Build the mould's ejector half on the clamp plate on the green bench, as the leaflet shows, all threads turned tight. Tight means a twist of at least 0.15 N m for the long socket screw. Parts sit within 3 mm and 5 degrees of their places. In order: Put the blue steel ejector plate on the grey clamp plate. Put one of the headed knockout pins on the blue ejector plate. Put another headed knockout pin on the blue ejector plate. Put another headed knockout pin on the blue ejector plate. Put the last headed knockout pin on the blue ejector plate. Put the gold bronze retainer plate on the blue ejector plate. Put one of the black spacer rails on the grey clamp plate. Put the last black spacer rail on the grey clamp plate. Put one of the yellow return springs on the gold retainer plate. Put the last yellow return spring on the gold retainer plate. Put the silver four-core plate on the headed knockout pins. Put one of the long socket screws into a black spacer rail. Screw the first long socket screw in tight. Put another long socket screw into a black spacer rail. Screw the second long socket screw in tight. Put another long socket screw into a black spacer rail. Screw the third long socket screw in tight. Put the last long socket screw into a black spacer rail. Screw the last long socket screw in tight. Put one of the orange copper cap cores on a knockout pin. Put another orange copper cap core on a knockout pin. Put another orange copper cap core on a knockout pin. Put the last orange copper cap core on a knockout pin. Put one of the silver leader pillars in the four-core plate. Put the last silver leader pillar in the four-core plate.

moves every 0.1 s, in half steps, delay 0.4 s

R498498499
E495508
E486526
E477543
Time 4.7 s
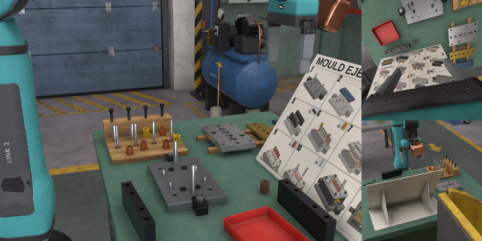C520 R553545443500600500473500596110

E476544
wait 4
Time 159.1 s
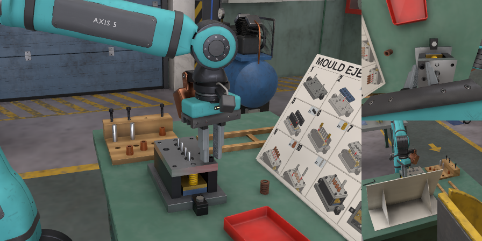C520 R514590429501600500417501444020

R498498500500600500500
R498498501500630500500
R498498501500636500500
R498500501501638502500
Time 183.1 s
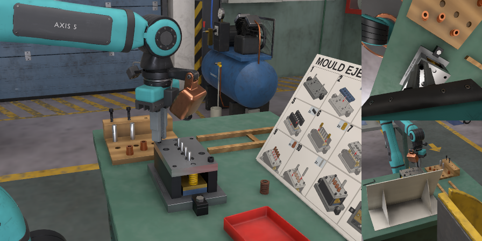C520 R486589453499600500559500581012

R500500500500636500500
R498500500500636500500
R498500500500632500500
R498500501500598500500
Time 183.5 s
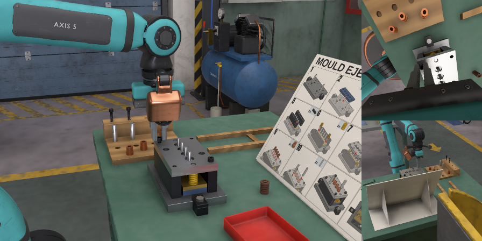C520 R486589454500600500599500510010

R498500501500554500500
hold
hold
hold
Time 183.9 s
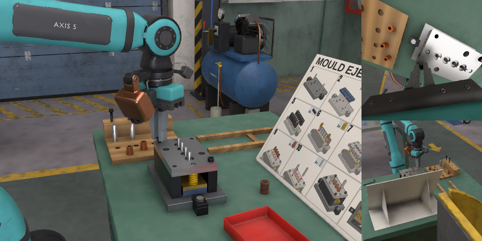C520 R486589454500600500576500434010

R499500502500452500510
R499500502500406500500
R499498499500372500500
R499498498500366500500
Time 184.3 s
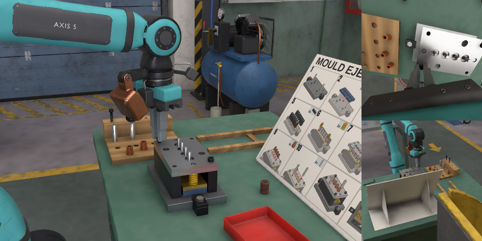C520 R486589453500600500565500424010

R499498498500364500500
R500498500500364500500
R500498500500364500500
R498498500500364500500
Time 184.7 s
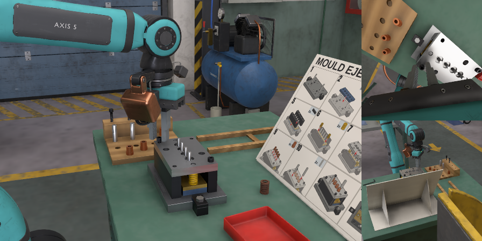C520 R486589454500600500595500469020

R498498499500364500500
R497498500502364501500
R499500501501364501500
R500500500501364502500
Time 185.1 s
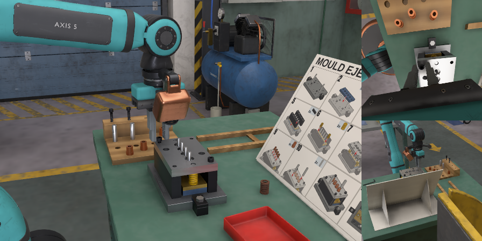C520 R486589454500600500592500540020

R500500500502364499500
R500498500502364500500
R498498500502364500500
R498498499502364501500
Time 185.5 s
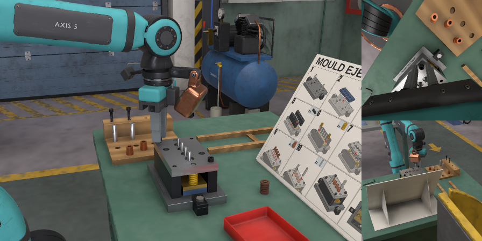C520 R486589454499600500532501595020

R498498499502364501500
R499498499500364500500
R500498500500364500500
R500498500502364499500
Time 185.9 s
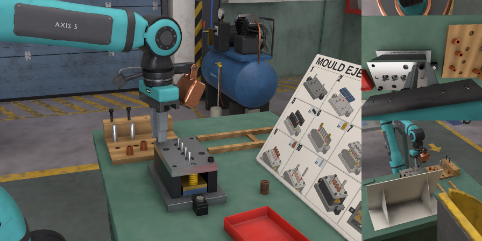C520 R486589454499600500451500587020

R500500500502364502500
R498500500502364502500
R498500500500364500500
R500498500500364500500
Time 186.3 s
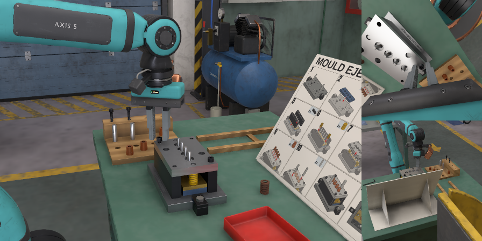C520 R486589454500600499401500512020

R500498500500364500500
R500498500500364500500
R500498500500364500500
R498498501500380500500
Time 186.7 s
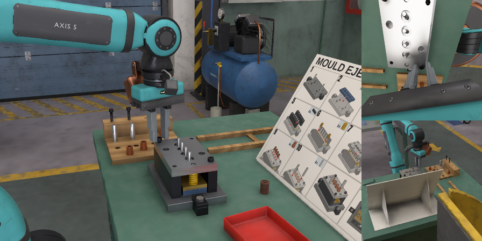C520 R486589454500600500425500434020

R498498500500456500500
R498500500500544500479
R500500500500610500500
R500500500500632500500
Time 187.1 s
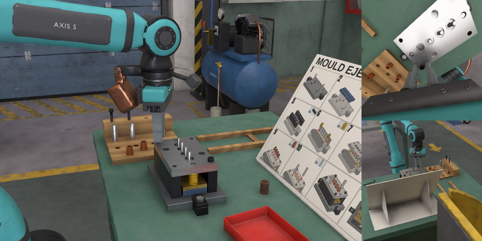C520 R486589454500600500498500400020

R500500500498638500500
R500500500500638500500
R500500500500636500500
R500500500500636500500
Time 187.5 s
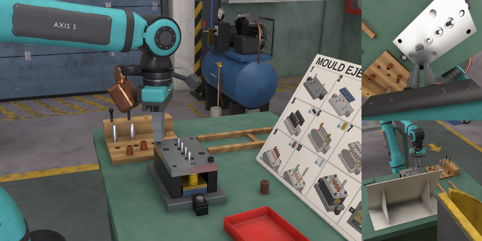C520 R486589453500600500485500401012

R500500500500636500500
R500500500498636499500
R498500500498636498500
R498500500498636498500
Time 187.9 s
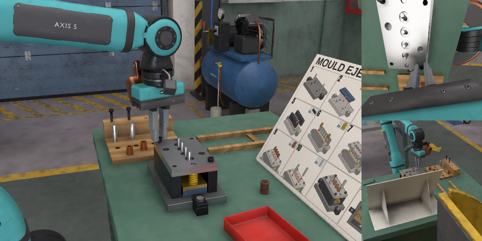C520 R486589453499600500416499446012

R498500501499636498500
R498500501500636500500
R498500501499636498500
R499500502498636499500
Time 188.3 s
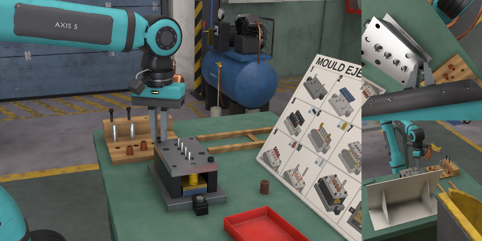C520 R486589454499600500403499526012

R498500499498636499500
R498500499500636500500
R498500500498636500500
R498500500498636500500
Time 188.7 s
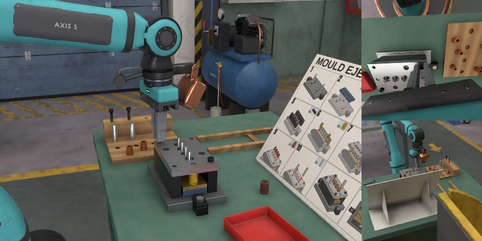C520 R486589453499600500464500593012

R498500501498636501500
R498500501500636500500
R499500501499636499500
R499500502498636499500
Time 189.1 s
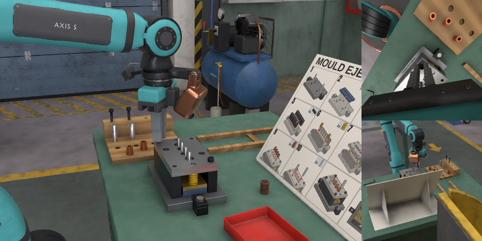C520 R486589453500600500545500589012

R499500502499636502500
R498500502500636500500
R498500500500636500500
R498500500500628500500
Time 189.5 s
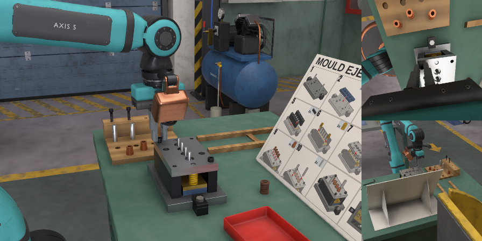C520 R486589453500600500596500527012

R498500501501590502500
hold
hold
R499498501500502500500
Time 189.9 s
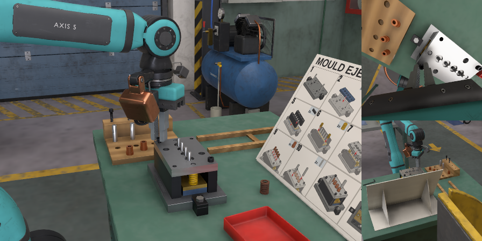C520 R486589453500600500590500455012

hold
hold
R499500502500454500510
R499500502500406500509
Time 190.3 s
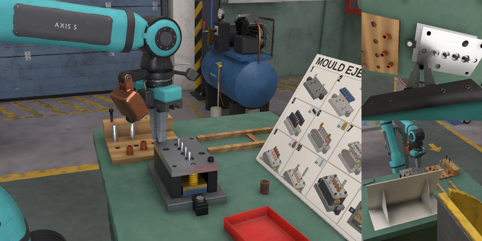C520 R486589453500600500565500424012

R500498500501372501500
R500498500501364502500
R500498500502364499500
R498498500502364500500
R498498498502364500500
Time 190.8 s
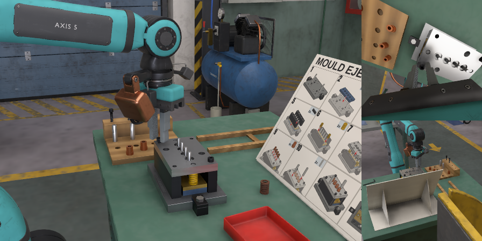C520 R486589454500600499587500450021

R498498500500364500500
R500500500500364500500
R500498500501364498500
R499498499501364499500
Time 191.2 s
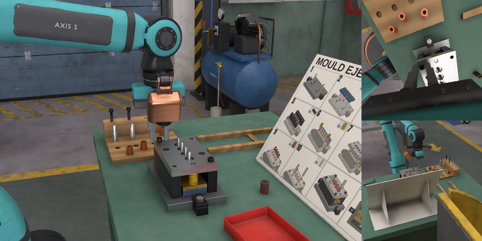C520 R486589454499600500595501531021

R497498499502364499500
R498500501500364500500
R500500500500364500500
R500498500502364500500
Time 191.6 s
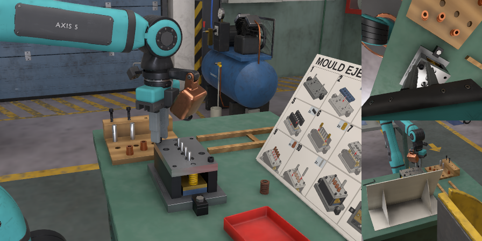C520 R486589454499600500550501586021

R498498499502364501500
R498498499502364501500
R500500500500364500500
R500498500500366500500
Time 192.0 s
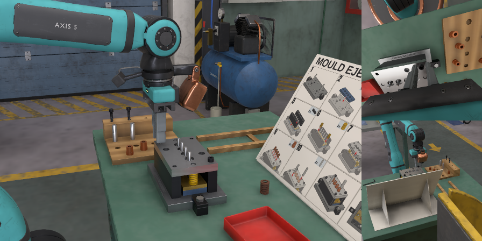C520 R486589454500600499460500592021

R500498500501366502500
R498498500500364502500
R500500500500364502500
R498500500500364500500
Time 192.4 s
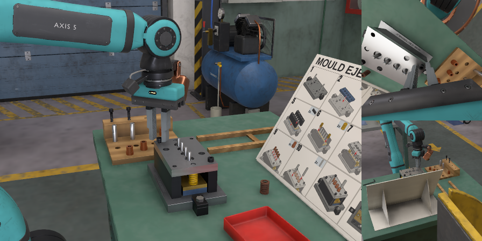C520 R486589454500600500409500542021

R498498499502364501500
R498498499502364501500
R500498500501364501500
R500500500500364500500
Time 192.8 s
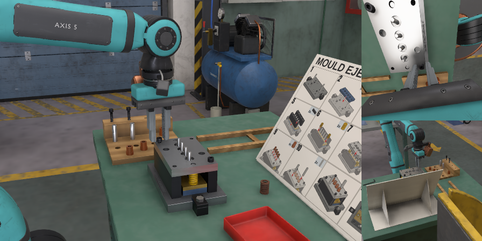C520 R486589454500600500413499452021

R500498500500380500500
R500498500500456500500
R500498500500546500479
R498500500498610500500
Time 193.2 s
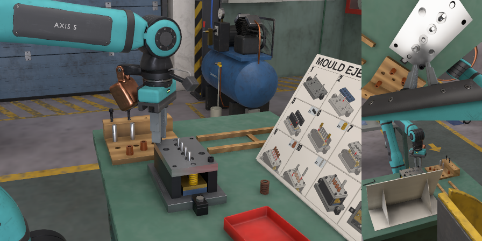C520 R486589454499600500477500403021

R498500500498632500500
R498500500500636500500
R498500501500636500500
R498500501499636498500
